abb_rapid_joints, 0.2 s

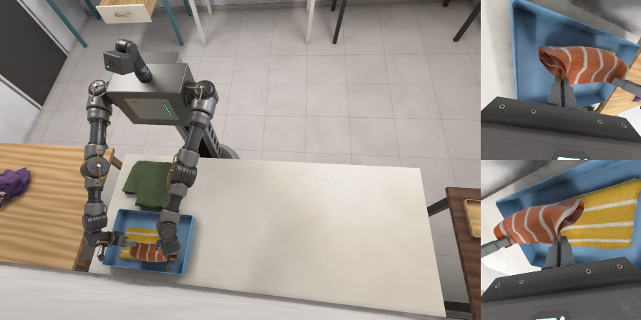R joints 83 -4 -141 18 -30 61 -27, 723 -92 943, 0 42 -91, 0 -91 -42, 4. L joints 83 -5 -142 16 -30 62 -27, 723 90 944, 0 -42 -91, -1 -91 42, 4. Torso joints 821. Base. Camera 828 631 2270, -41 -16 -90, -12 99 -12
T_ROB_R: MoveAbsJ [83.4,-4.5,-141.1,18.0,-30.2,60.5,-27.5], vmax, fine, tool0;
T_ROB_R: g_MoveTo 4.1;
T_ROB_L: MoveAbsJ [83.0,-5.2,-142.0,16.5,-29.8,61.7,-27.3], vmax, fine, tool0;
T_ROB_L: g_MoveTo 4.0;
Set_torso [820.9];
Set_base [0.0,0.0,0.0];

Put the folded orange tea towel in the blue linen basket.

T_ROB_R: MoveAbsJ [82.5,-4.7,-142.0,17.1,-28.7,60.7,-26.5], vmax, fine, tool0;
T_ROB_R: g_MoveTo 0.0;
T_ROB_L: MoveAbsJ [81.9,-5.4,-143.4,15.3,-27.2,62.2,-25.2], vmax, fine, tool0;
T_ROB_L: g_MoveTo 0.0;
Set_base [0.1,0.0,0.0];
